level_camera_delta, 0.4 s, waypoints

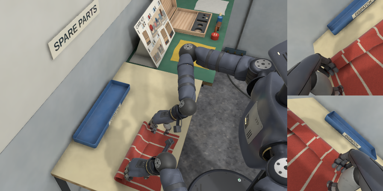R 77 965 677, 1 100 -1, -95 1 30, 34, tips 15 22 124, 21 72 126, 4 71 125, -13 72 122, -28 74 109. L -13 962 467, 1 100 0, 92 -1 -40, 34, tips 15 -22 124, 21 -71 125, 4 -71 125, -12 -72 122, -28 -74 109. Base. Camera 1015, 0 73 69, 100 0 0

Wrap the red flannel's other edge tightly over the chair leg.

R541498482501500502501t500500500i500501500m500500500r500500500l500500500 L549502481501500502501t500500500i500499500m500500500r500500500l500500500 B500500500
